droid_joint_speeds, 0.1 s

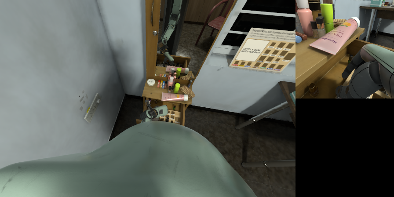R joints -18 -5 86 -48 -56 118, 573 24 77, 53 15 -83, 33 -94 4, 12, tips 20 34 149, 20 78 150, 8 53 90, -14 48 80. Torso joints 591. Base. Camera 95 16 1005, 50 13 -86, 25 -97 0

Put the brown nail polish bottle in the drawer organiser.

[-0.22, 0.24, -0.64, -0.68, 0.26, 1.32, 0.89, 0.000, 0.000, 0.000, 0.000, 0.000, 0.000, 0.000, 0.000, 0.000, 0.000, 0.000, 0.000, 0.000, 0.000, 0.000, 0.00]
